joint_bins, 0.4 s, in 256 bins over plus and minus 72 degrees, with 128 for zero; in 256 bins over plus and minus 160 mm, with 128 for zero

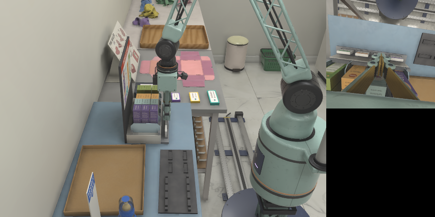R joints 12 27 134 0 19 -12, 550 -113 68, 0 0 -100, 1 100 0, 0. Torso joints 62. Camera 556 1067 914, 1 -83 -56, -100 -1 0

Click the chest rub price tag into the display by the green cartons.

118 127 130 128 127 138 0 128
